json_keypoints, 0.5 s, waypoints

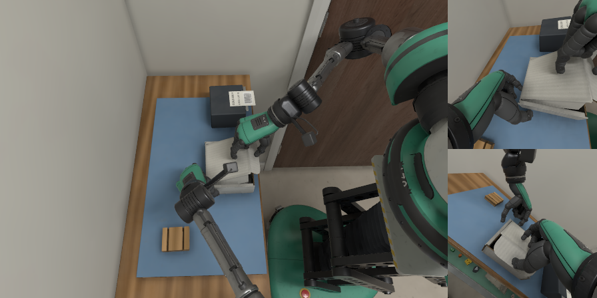R 392 -142 113, 12 10 -99, 95 26 14, 31, tips 15 15 124, 15 78 125, 6 44 74, -10 40 66, -21 39 60. L 489 -74 59, -34 -17 -92, -62 78 9, 33, tips 15 -13 124, 15 -80 125, 6 -43 74, -10 -40 66, -21 -39 60. Base. Camera 437 240 799, 2 -50 -87, -100 -6 1
{"right": {"points": [377.9, -154.1, 232.1, 367.8, -149.1, 110.0, 416.0, -135.8, 117.0], "thumb": [15.3, 15.3, 124.2], "index": [14.9, 78.0, 125.1], "middle": [6.4, 43.7, 74.4], "ring": [-9.8, 40.1, 66.0], "little": [-21.5, 39.0, 59.7]}, "left": {"points": [529.5, -54.0, 170.3, 472.1, -53.6, 61.6, 505.0, -95.0, 57.1], "thumb": [14.7, -13.4, 124.4], "index": [14.8, -79.5, 125.0], "middle": [6.1, -43.4, 73.9], "ring": [-9.7, -40.2, 65.7], "little": [-21.1, -39.2, 59.6]}, "base": [0.0, 0.0, 0.000]}

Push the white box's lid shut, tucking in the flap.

{"right": {"points": [364.7, -154.4, 224.6, 374.8, -147.8, 103.8, 409.5, -137.5, 113.0], "thumb": [15.3, 24.0, 123.2], "index": [15.6, 69.2, 124.0], "middle": [6.4, 43.8, 70.4], "ring": [-9.8, 40.1, 62.9], "little": [-20.5, 39.0, 56.7]}, "left": {"points": [529.4, -54.2, 170.3, 472.2, -54.1, 61.6, 504.5, -94.8, 57.1], "thumb": [14.5, -13.3, 124.4], "index": [15.1, -77.9, 124.7], "middle": [6.1, -43.3, 73.3], "little": [-20.9, -39.2, 59.7]}, "base": [0.0, -0.1, 0.000]}
